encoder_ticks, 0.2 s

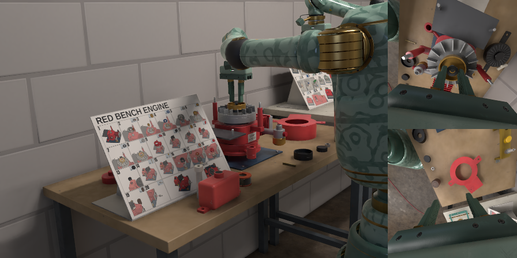R joints 110 66 -80 96 153 -143 3, 467 -405 1111, 0 0 -100, 100 -10 0, 64. L joints 95 -1 -81 55 121 -117 10, 575 -10 982, 1 0 -100, 100 10 1, 26. Torso joints 301. Base. Camera -383 1244 1263, 66 -71 -24, -74 -67 -5
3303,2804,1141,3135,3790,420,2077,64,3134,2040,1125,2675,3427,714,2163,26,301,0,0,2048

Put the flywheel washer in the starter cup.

3303,2804,1141,3135,3790,420,2078,64,3127,2039,1124,2676,3418,721,2160,0,301,0,0,2048
